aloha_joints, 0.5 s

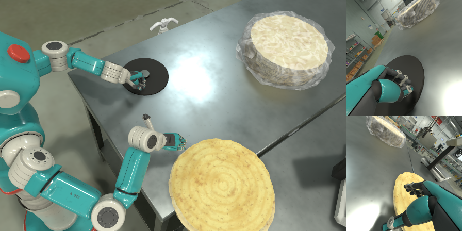R joints 58 59 -29 111 -131 86 -115, 424 -236 99, 19 25 -95, 88 -47 5, 63, tips 10 -8 81, 14 69 82, 3 70 83, -8 70 80, -19 69 68. L joints 85 23 -78 86 37 -75 93, 483 31 34, 16 -27 -95, -92 -38 -5, 0, tips 10 -27 82, 14 -37 83, 3 -35 82, -8 -35 81, -19 -35 73. Torso joints 226. Camera 136 -549 898, 37 40 -84, 82 -57 8
[1.475, 0.404, -1.364, 1.508, 0.647, -1.314, 1.620, 0.00, 0.010, -0.027, 0.082, 0.014, -0.037, 0.083, 0.003, -0.035, 0.082, -0.008, -0.035, 0.081, -0.019, -0.035, 0.073, 1.011, 1.032, -0.501, 1.938, -2.279, 1.495, -2.010, 1.00, 0.010, -0.008, 0.081, 0.014, 0.069, 0.082, 0.003, 0.070, 0.083, -0.008, 0.070, 0.080, -0.019, 0.069, 0.068, 0.226]

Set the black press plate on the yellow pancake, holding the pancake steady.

[1.497, 0.413, -1.349, 1.477, 0.679, -1.309, 1.570, 0.83, 0.010, 0.001, 0.081, 0.014, -0.062, 0.083, 0.003, -0.063, 0.083, -0.009, -0.061, 0.081, -0.018, -0.062, 0.071, 1.010, 1.033, -0.501, 1.939, -2.279, 1.494, -2.010, 1.00, 0.010, -0.008, 0.081, 0.014, 0.069, 0.082, 0.003, 0.070, 0.083, -0.008, 0.070, 0.080, -0.019, 0.069, 0.068, 0.226]
